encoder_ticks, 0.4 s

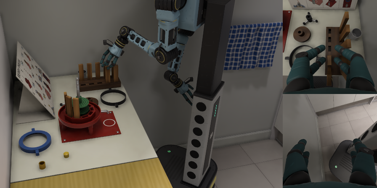R joints 16 -6 -126 22 -103 63 119, 45 -189 699, -51 -47 -72, -56 82 -13, 112, tips 19 -66 131, 19 66 131, -19 66 131, -19 -66 131. L joints -4 -8 -21 98 -41 -81 155, 456 174 967, 41 41 -82, 71 -70 0, 22, tips 19 19 131, 19 -19 131, -19 -19 131, -19 19 131. Torso joints 920. Base. Camera -548 1636 1857, 40 -76 -52, -88 -48 3
2231,1982,609,2300,880,2761,3397,112,19,-66,131,19,66,131,-19,66,131,-19,-66,131,2003,1956,1814,3164,1584,1121,3809,22,19,19,131,19,-19,131,-19,-19,131,-19,19,131,920,0,0,2048

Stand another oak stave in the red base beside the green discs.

2231,1982,609,2300,880,2761,3397,112,19,-66,131,19,66,131,-19,66,131,-19,-66,131,2003,1957,1815,3163,1585,1123,3810,9,19,12,131,19,-13,131,-19,-2,127,-19,3,126,920,0,0,2048
